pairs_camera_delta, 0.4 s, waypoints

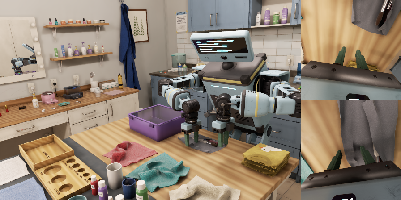R 229 234 1304, 8 96 28, 82 -22 53, 57. L 352 209 1141, 6 96 27, 79 -22 58, 31. Base. Camera 619, -7 -96 -27

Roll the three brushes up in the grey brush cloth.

R: position x=-9 y=+10 z=-3 rotation rx=+0.3 ry=+2.6 rz=+0.7 grip=-7 | L: position x=-1 y=+0 z=+0 | base forward=+0 left=+0 turn_left=+0.0
